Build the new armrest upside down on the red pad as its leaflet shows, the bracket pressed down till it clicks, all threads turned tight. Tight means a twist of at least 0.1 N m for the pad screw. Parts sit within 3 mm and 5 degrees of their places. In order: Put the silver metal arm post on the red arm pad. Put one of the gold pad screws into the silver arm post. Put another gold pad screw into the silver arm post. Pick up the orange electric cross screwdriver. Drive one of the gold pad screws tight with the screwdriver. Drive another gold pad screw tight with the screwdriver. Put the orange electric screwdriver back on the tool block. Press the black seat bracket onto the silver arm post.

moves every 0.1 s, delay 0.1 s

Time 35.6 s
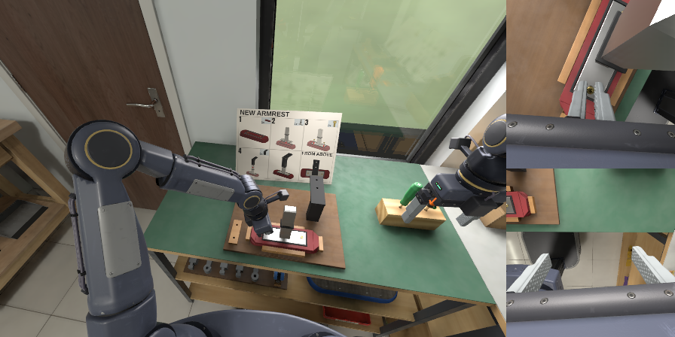C546 R600611317500600500600500494110e579541242 L512668342531595506519500402009e438562317

L499505499
L499505499
L499506499
L499504499
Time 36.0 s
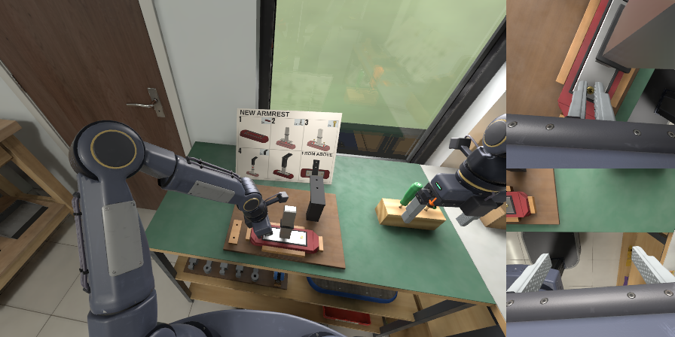C546 R600611317500600500600500494110e579541242 L512671342531595506519500402009e439562318

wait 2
L500499500
hold
R503500502501500500462 L500499500500500500511
R510501507502500500500
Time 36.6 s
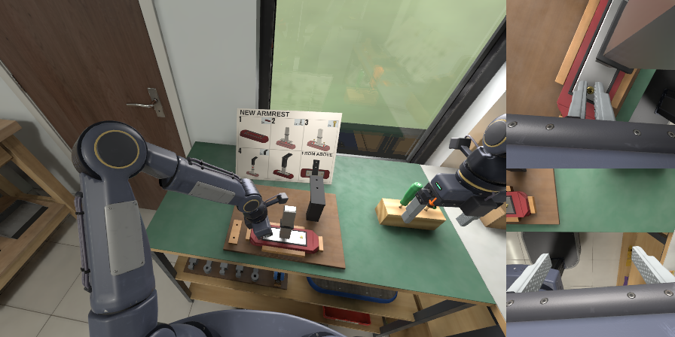C546 R600611317500600500600500494110e579541242 L512672342531595506519500402009e439563319

R520504514503501500500 L499495499
R530507523505501499500 L499486499
R538508529506502499500 L494477498e485492490
R541509531507502499500 L485470497e477489483
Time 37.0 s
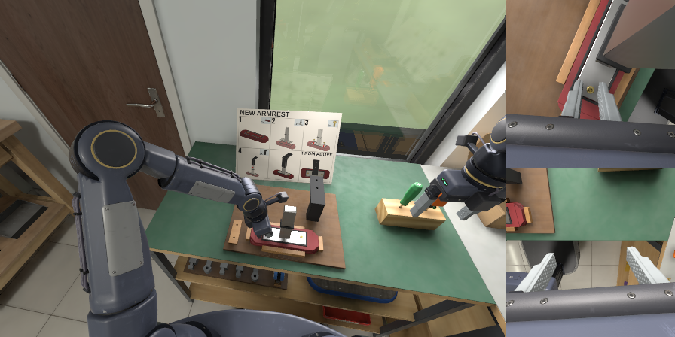C546 R608613323500600504600500493089e579541249 L512669342531595506519500402020e438562318

R543509533507502499500 L476465496e470486476
R541509532507501498500 L470463495e467484469
R542509532507502498500 L466461495e467484464
R543509533508502499500 L463460495
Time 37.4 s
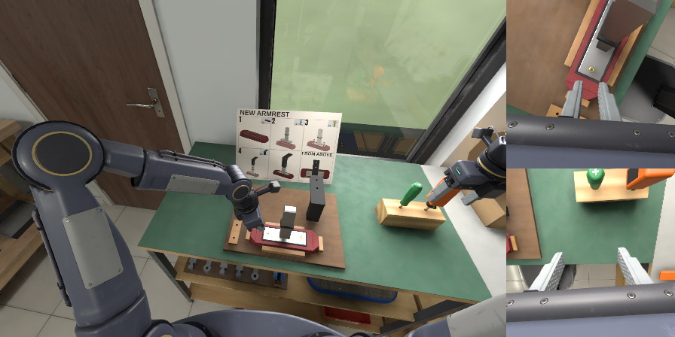C546 R625617336501599513600500490072e581543265 L503656341531595506520500402020e427556308

R542508532508502499500 L464461495
R541508532508501499500 L464461495
R536508528507501499500 L464460495
R527506521505501499500 L464460495
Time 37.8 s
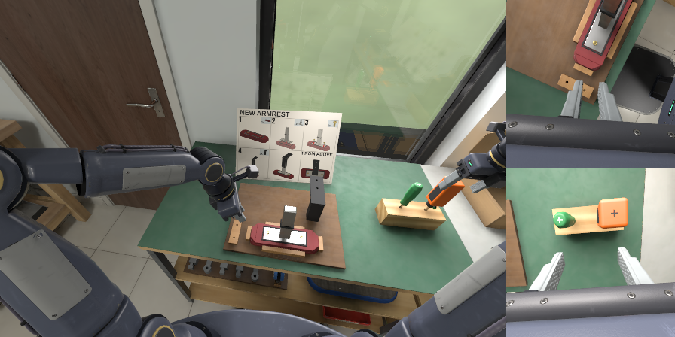C546 R643621350503597522599500488072e588551280 L488639339531595506520500402020e416549290

R516502513503501499500 L465461494
R507500506 L465462495
R502499502 L469466496
R500499500501500500500 L476474497
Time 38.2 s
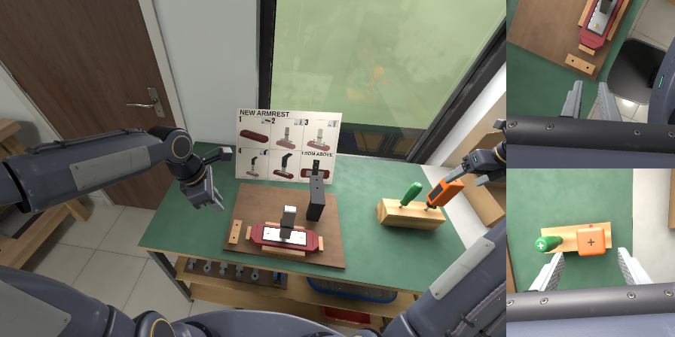C546 R651623356503596527599500487072e593557287 L474623337531595506520500402020e416543270

L485484498
L492492498
hold
L499500499
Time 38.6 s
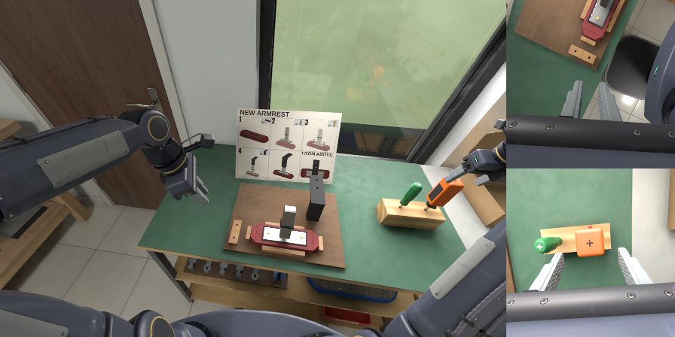C546 R651623357503596527599500487072e593557287 L467616336531595506519500402020e419541263

hold
R499502500
R499508502
R500517505
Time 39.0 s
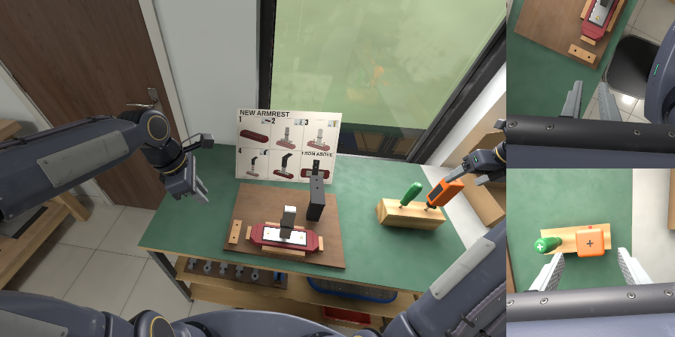C546 R651623357503596527599500487072e593557287 L467616336531595506519500402020e419541263

R500526507499500500500
R501531508
R500533508
R501530507
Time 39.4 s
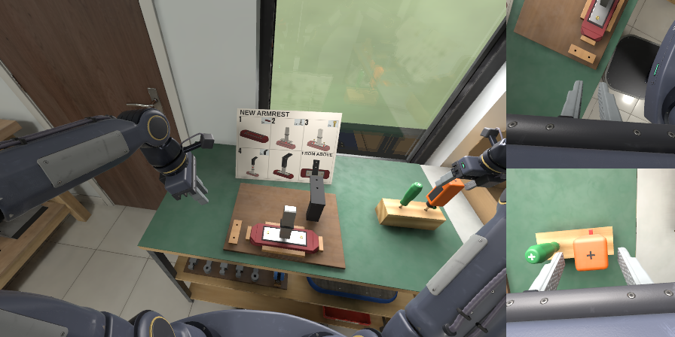C546 R652633360503596526599500487072e595560290 L467616336531595506519500402020e419541263

R500523505
R500514503
R499506501
hold
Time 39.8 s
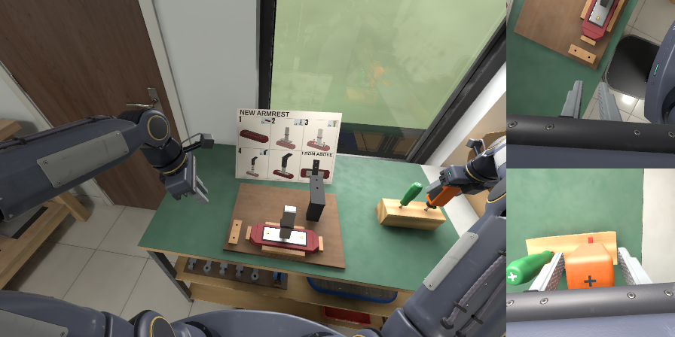C546 R652644362503596526599500487072e597564294 L467616336531595506519500402020e419541263

hold
R499498499500500500460
R500498499500500500460
R500499499500500500460
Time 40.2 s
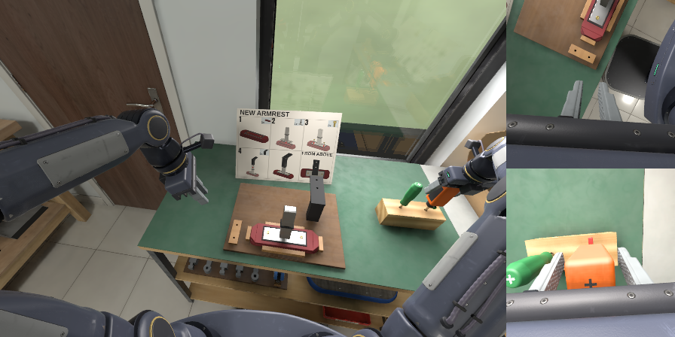C546 R652644363503596526599500487072e597564294 L467616336531595506519500402020e419541263

hold
R499499499500500500460
R499499499500500500460
R499499499500500500460
